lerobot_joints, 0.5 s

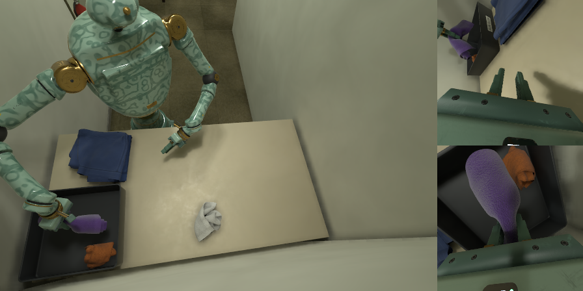R joints 29 86 -41 93 95 -76 -9, 403 -587 187, 20 -16 -97, 62 -74 25, 23. L joints 38 23 -68 94 97 -50 -120, 356 -84 112, -8 -85 -52, -15 52 -84, 25. Torso joints 414. Base. Camera 811 -253 1186, -25 34 -90, 66 74 10
{"right_j1.pos": 28.9, "right_j2.pos": 85.9, "right_j3.pos": -40.5, "right_j4.pos": 92.7, "right_j5.pos": 95.2, "right_j6.pos": -75.8, "right_j7.pos": -9.2, "right_grip.pos": 21, "left_j1.pos": 37.9, "left_j2.pos": 22.7, "left_j3.pos": -68.3, "left_j4.pos": 93.7, "left_j5.pos": 97.0, "left_j6.pos": -49.9, "left_j7.pos": -120.0, "left_grip.pos": 22, "t1.pos": 414.3, "forward.pos": 0.0, "left.pos": 0.0, "turn_left.pos": 0.0}

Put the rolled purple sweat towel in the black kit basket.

{"right_j1.pos": 32.2, "right_j2.pos": 78.7, "right_j3.pos": -38.4, "right_j4.pos": 80.4, "right_j5.pos": 92.2, "right_j6.pos": -75.8, "right_j7.pos": -30.2, "right_grip.pos": 18, "left_j1.pos": 37.9, "left_j2.pos": 22.7, "left_j3.pos": -68.3, "left_j4.pos": 93.7, "left_j5.pos": 97.1, "left_j6.pos": -49.9, "left_j7.pos": -120.1, "left_grip.pos": 22, "t1.pos": 414.3, "forward.pos": -0.1, "left.pos": -0.1, "turn_left.pos": 0.0}
